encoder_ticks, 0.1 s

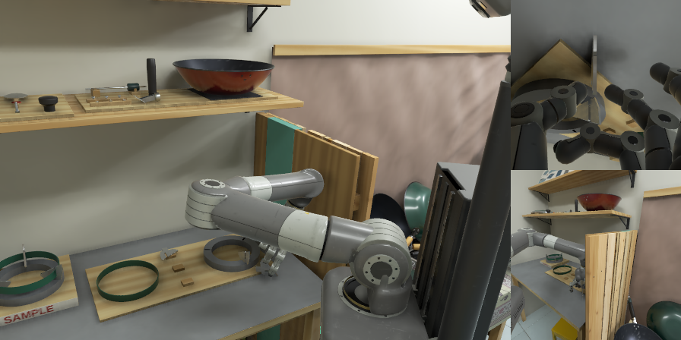R joints 2 82 -84 128 62 119 104, 328 -368 81, 37 4 -93, 7 100 7, 20, tips 0 -23 176, 30 71 178, 0 21 178, -30 -25 119. Torso joints 764. Base. Camera 215 776 809, 14 -93 -35, -99 -16 4
2074,2986,1087,3501,2753,3407,3236,20,0,-23,176,30,71,178,0,21,178,-30,-25,119,764,0,0,2048

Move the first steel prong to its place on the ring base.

2077,3017,1111,3500,2792,3407,3231,20,0,-23,176,30,71,178,0,20,178,-30,-25,119,764,0,0,2048
